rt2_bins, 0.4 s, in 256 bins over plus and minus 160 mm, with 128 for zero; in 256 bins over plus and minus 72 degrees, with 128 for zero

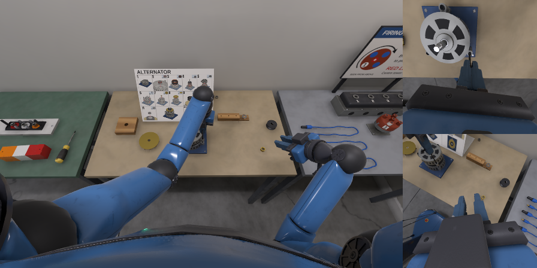R 456 -264 306, 60 38 -70, 65 -74 16, 20. L 579 35 170, 0 0 -100, -9 -100 0, 4. Base. Camera 98 5 888, 53 4 -84, 8 -100 0

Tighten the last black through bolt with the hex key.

0 128 128 128 128 128 128 200 128 128 135 128 128 148 255 128 128 128
